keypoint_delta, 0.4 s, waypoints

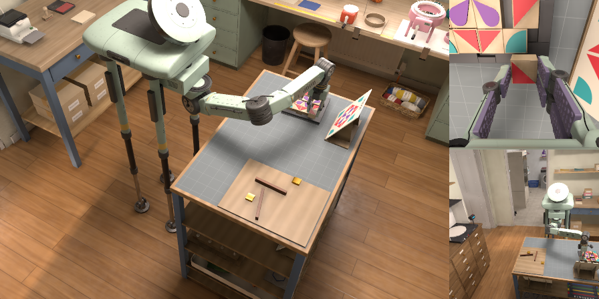R 447 1373 1462, -1 100 0, 90 1 -43, 35. Base. Camera 1455, 2 75 66, 100 -2 0

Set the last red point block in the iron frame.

R563500578507501500497500502 B500500500
